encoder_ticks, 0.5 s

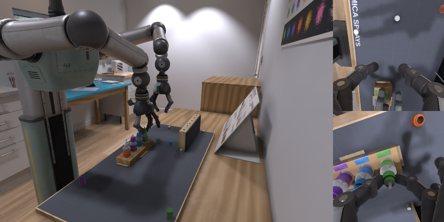R joints 96 2 -106 102 -70 1 112, 420 74 102, 2 7 -100, 22 97 7, 13, tips 0 -15 143, 23 77 145, 0 16 145, -23 77 145. L joints 121 50 -129 127 -67 7 -19, 425 258 153, 0 -1 -100, 100 -1 0, 30, tips 0 25 145, 23 -102 129, 0 -23 146, -23 -100 132. Torso joints 747. Base. Camera 815 -634 440, -36 89 -29, 92 38 2
3141,2076,844,3207,1253,2061,3321,13,0,-15,143,23,77,145,0,16,145,-23,77,145,3420,2618,584,3489,1286,2126,1833,30,0,25,145,23,-102,129,0,-23,146,-23,-100,132,747,0,0,2048

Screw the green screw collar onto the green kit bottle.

3115,2065,851,3204,1224,2019,3762,0,0,12,129,23,77,146,0,-27,117,-23,78,145,3410,2616,580,3485,1292,2117,1831,30,0,25,145,23,-102,130,0,-24,146,-23,-104,128,754,0,0,2048
